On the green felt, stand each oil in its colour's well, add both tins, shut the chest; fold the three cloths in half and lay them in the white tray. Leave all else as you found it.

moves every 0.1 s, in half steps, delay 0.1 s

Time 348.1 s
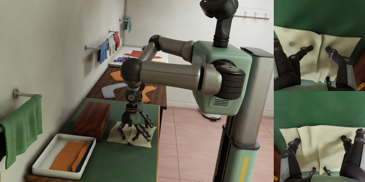C519 R514681621500600499600500491116t500435646i523596634m500569648r477597634e538572679 L506681578500600500400500509033t500527645i523397629m500475647r477398629e504573514

Rt500504501i500493505m500490503r500494505
Rt500503500m500492502r500494504 Lt500501500
Rt500501500i500498502m500494502r500497502
Rt500500499i500499501m500496501 Lm500498500
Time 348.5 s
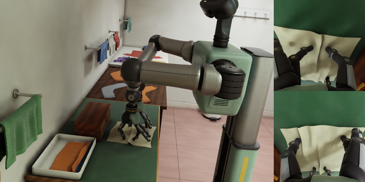C519 R513681621500600499600500491116t500436646i523590639m500569648r477590639e538572679 L506681578500600500400500509034t500527645i523397629m500475647r477398629e504573514

R501502498t500499500i500502499m500497501r500501499
R501498498i500505496m500498500r500503498
R501490498t500498500i500507495m500499500r500504497
R501482498i500507494r500504497 Lt500501500m500498501
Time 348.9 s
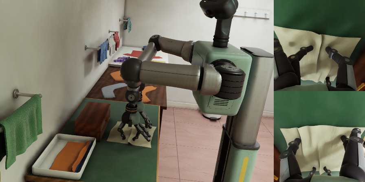C519 R513681621500600499600500491116t500435646i523591638m500569648r477592638e538572679 L506681579500600500400500510034t500527645i523397629m500475646r477398629e504573514

R503478500t500494499i500507494m500501499r500508493
R501478498r500509492
R501484498i500505496
hold
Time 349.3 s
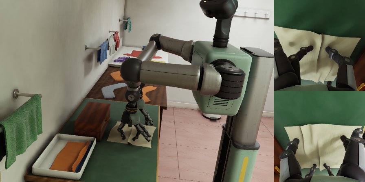C519 R513677621500600499600500491121t500430645i523595636m500569647r477601630e539570680 L506681579500600500400500510034t500527645i523397629m500475646r477398629e504573514

hold
R502498497i500504497
Ri500504496
Rt500504500i500505496m500497500 Lt500497500m500502500
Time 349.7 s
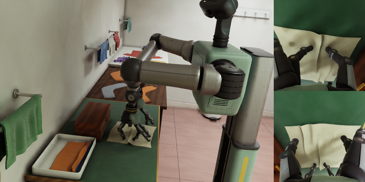C519 R513676621500600500600500491122t500429645i523599632m500569647r477602629e539570680 L506681579500600500400500510034t500527645i523397629m500475646r477398629e504573514

R501496498t500508500m500493500 Lt500496500m500504500
R503494500t500511500m500491500
Rt500510500m500490500 Lt500495500m500505500
R502498497t500508500m500489500 Lt500495500m500505500
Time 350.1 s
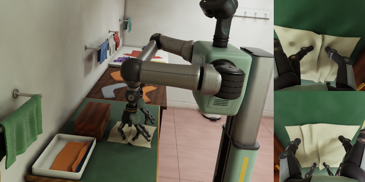C519 R514676621500600500600500491103t500439645i523603629m500560647r477602629e540569680 L506681578500600500400500510030t500524645i523397629m500477646r477398629e504573514

R502500497t500506500m500489500 Lt500495500m500505500
R504500498t500505500m500489500 Lt500495500m500505500
Rt500506500m500489500 Lt500495500m500505500
R504498498t500507500m500489500 Lt500495500m500505500
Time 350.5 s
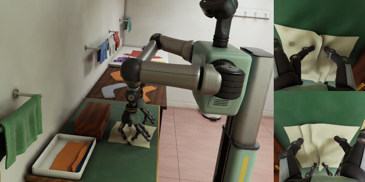C519 R514676621500600500600500491086t500444645i523603629m500548647r477602629e540570680 L506681578500600500400500509023t500521645i523397629m500480647r477398629e504573514

Rt500508500m500489500 Lt500494500m500505500
Rt500509500m500488500 Lt500494500m500505500
Rt500509500m500488500 Lt500497500m500505500
Rt500509500m500489500 L504502498t500500499m500506500
